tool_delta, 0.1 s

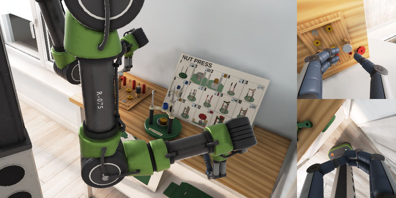R 240 651 586, 0 100 0, 26 0 -97, 0, tips 0 -4 128, 12 4 130, -12 5 130. L -94 608 1229, -19 96 23, -49 -29 82, 35, tips 0 27 146, 12 -26 146, -12 -25 147. Base. Camera 770, 4 55 84, 100 -7 0

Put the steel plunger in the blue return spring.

R500500500500500500500t500500500i500500499m500499500 L500503503498500499501t500500500i500500500m500500500 B500500500
